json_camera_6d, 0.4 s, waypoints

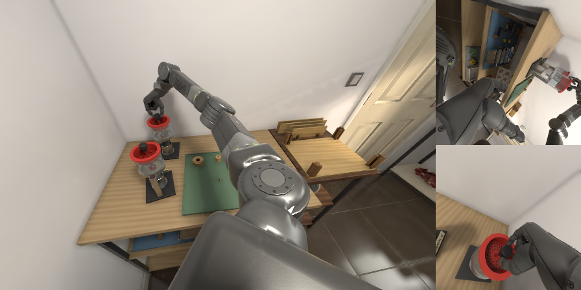R -306 -151 727, 0 76 65, -100 -6 7, 16, tips 15 25 124, 15 68 126, 6 43 74, -9 40 66, -21 39 59. L -259 407 341, 45 -83 33, 8 -33 -94, 96, tips 15 12 123, 21 -106 124, 4 -106 125, -13 -107 122, -28 -104 102. Base. Head -63 41. Camera 1482, 0 -76 -65
{"right": {"position": [-0.306, -0.151, 0.727], "rotation": [-0.099, 0.649, -0.754, -0.995, -0.065, 0.075], "gripper": 0.016, "thumb": [0.015, 0.025, 0.124], "index": [0.015, 0.068, 0.126], "middle": [0.006, 0.043, 0.074], "ring": [-0.009, 0.040, 0.066], "little": [-0.021, 0.039, 0.059]}, "left": {"position": [-0.259, 0.407, 0.341], "rotation": [-0.887, -0.454, 0.081, 0.082, -0.328, -0.941], "gripper": 0.096, "thumb": [0.015, 0.012, 0.123], "index": [0.021, -0.106, 0.124], "middle": [0.004, -0.106, 0.125], "ring": [-0.013, -0.107, 0.122], "little": [-0.028, -0.104, 0.102]}, "base": [0.000, 0.000, 0.000], "head": [-1.097, 0.707]}

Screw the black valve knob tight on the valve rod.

{"right": {"position": [-0.305, -0.150, 0.728], "rotation": [-0.169, 0.644, -0.746, -0.986, -0.111, 0.127], "gripper": 0.000, "thumb": [0.016, 0.036, 0.121], "index": [0.017, 0.055, 0.123], "middle": [0.006, 0.044, 0.073], "ring": [-0.010, 0.041, 0.064], "little": [-0.021, 0.039, 0.058]}, "left": {"position": [-0.259, 0.407, 0.341], "rotation": [-0.887, -0.455, 0.081, 0.082, -0.328, -0.941], "gripper": 0.096, "thumb": [0.015, 0.012, 0.123], "index": [0.021, -0.106, 0.124], "middle": [0.004, -0.106, 0.125], "ring": [-0.013, -0.107, 0.122], "little": [-0.028, -0.104, 0.102]}, "base": [0.000, 0.000, 0.000], "head": [-1.097, 0.707]}
